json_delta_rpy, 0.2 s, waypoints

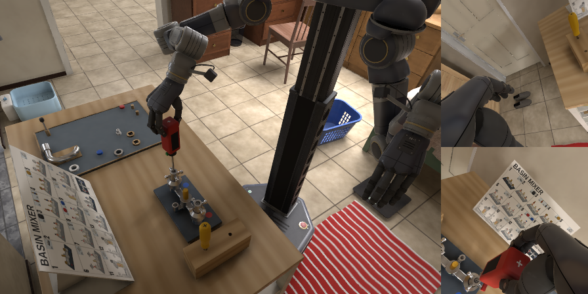R 516 -176 1146, -1 2 -100, 99 -10 -1, 36, tips 16 20 125, 25 70 125, 7 71 125, -10 43 56, -22 42 51. L 346 351 1166, 0 0 -100, -100 0 0, 96, tips 15 12 123, 21 -106 124, 4 -106 125, -13 -107 122, -28 -104 102. Base. Camera 937 320 1693, -58 -43 -70, -62 78 4

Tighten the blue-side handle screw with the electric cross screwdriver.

{"right": {"position": {"x": 0.0, "y": 0.0, "z": 0.3}, "rotation": {"roll": 0.0, "pitch": 0.0, "yaw": -0.1}, "grip": 0.21, "thumb": {"thumb_x": 6.0, "thumb_y": 42.6, "thumb_z": -16.3}, "index": {"index_x": -3.3, "index_y": -20.9, "index_z": -6.2}, "middle": {"middle_x": -1.3, "middle_y": -20.3, "middle_z": -8.3}, "ring": {"ring_x": -0.2, "ring_y": -0.6, "ring_z": -0.2}, "little": {"little_x": 0.5, "little_y": -0.4, "little_z": 0.3}}, "left": {"position": {"x": -0.1, "y": -0.1, "z": 0.0}, "index": {"index_x": -2.0, "index_y": 0.0, "index_z": 0.0}, "middle": {"middle_x": 0.0, "middle_y": 22.0, "middle_z": -3.5}, "ring": {"ring_x": 0.0, "ring_y": 14.0, "ring_z": 0.0}, "little": {"little_x": 0.5, "little_y": 6.0, "little_z": 2.5}}, "base": {"forward": -0.1, "left": -0.1, "turn_left": 0.0}}
